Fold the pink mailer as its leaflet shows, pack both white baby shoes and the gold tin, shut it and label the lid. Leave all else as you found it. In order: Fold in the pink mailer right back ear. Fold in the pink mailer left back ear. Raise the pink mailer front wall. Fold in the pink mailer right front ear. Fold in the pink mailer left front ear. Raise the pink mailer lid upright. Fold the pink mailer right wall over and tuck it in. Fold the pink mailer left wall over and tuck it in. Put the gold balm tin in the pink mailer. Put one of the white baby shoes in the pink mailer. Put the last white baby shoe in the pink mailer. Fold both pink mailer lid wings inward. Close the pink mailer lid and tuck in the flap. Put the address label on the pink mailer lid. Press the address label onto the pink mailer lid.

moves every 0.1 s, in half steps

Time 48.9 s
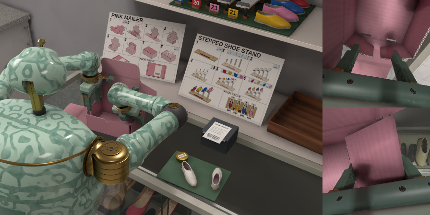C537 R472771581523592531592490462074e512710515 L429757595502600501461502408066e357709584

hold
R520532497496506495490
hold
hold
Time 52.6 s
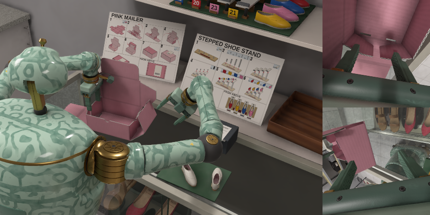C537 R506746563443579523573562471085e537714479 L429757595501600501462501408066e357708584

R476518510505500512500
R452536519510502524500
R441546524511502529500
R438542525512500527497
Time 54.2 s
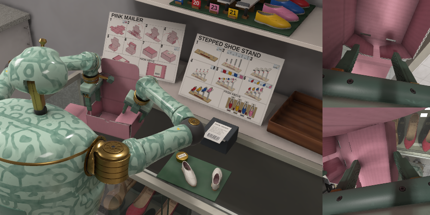C537 R470760579469590530588539472068e525715501 L429757595501600501462501407066e357708584

hold
R496518507500504479500
R494532510503508458500
R496530511504508456500
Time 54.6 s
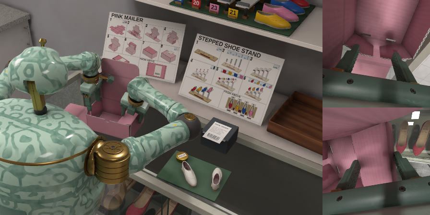C537 R470763580483593531591527470068e522713505 L429757595501600501462501407066e357708584

R503522506504508465492
R510516503503508474493
R508514502501506478495
R509514500500506479495
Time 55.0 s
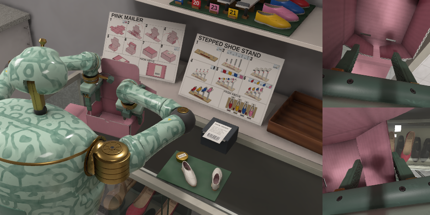C537 R471767581505594534593508465060e518710510 L429757595501600501462501407066e357708584

R509512500499506481492
R510512499498506483500
R513512498497506485494
R514510496495506484500
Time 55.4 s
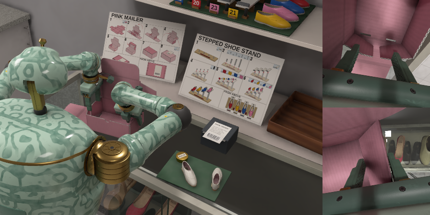C537 R473769580519593532592494460046e514709513 L429757595501600501462501407066e357708584

R515508494495506484497
R516504495495504488500
R520502493497502496483
R520500493
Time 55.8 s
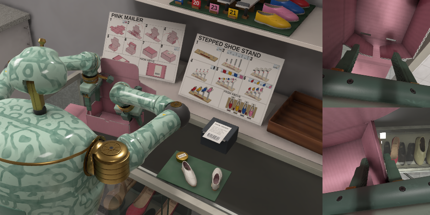C537 R475769579524592531591490459031e513707514 L429757595501600501462502407066e356708584

R518504496497502496490
R517502498497502494490
R516506500497502494490
R514514499497502494490
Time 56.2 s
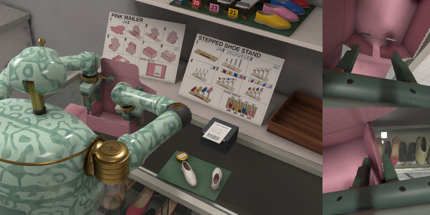C537 R475769579523592531591491459025e515708512 L429757595501600501462501407066e357709584

R514520499497502494490
R512526500496502491490
R512530500496504491490
R511530501496504491490
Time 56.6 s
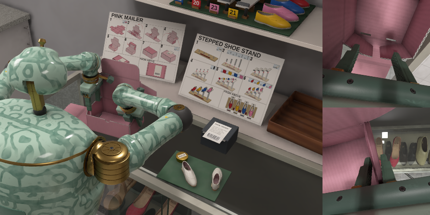C537 R476770579521592532591493460018e515709512 L429757595501600501462502407066e357709584

hold
hold
hold
hold
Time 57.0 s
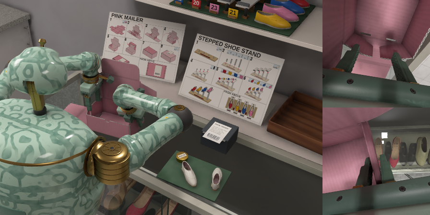C537 R477771579522592532591492460016e516709512 L429757595501600501462501407066e357709584

R504522500495504493492
R503522502495504493500
R503520502494506490496
R503526502
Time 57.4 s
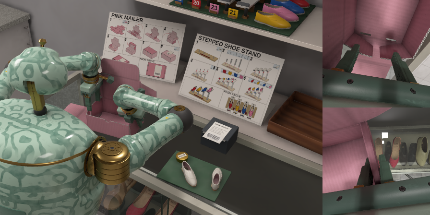C537 R477771579522592532591492460014e516710511 L429757595501600501462501407066e357709584

R504538500494504490496
R507548499494504490510
R511554497493506487500
R512544500495506488500
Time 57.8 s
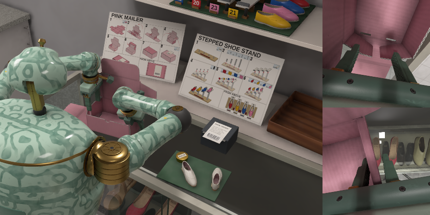C537 R477774578525592529591488460026e514711512 L429757595501600501462502407065e357709584

hold
R503528504500504496504 L493506501497500498488
R493500508504500505500 L476476505495500493500
R490486510509498508500 L463460513496498486488
